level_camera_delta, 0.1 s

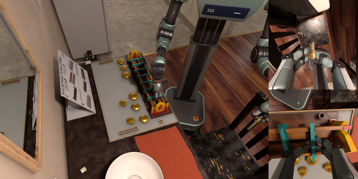R 141 948 718, 2 100 -5, 31 -6 -95, 5, tips 0 -12 145, 12 10 146, -12 10 146. L 655 833 480, 0 100 0, -100 0 4, 6, tips 0 12 145, 12 -12 146, -12 -11 146. Base. Camera 1800, 0 77 63, 100 0 0

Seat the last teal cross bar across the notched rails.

R500504500500500500495t500514494i500489496m500489495 L500500500500500500494t500487494i500512495m500512495 B500500500
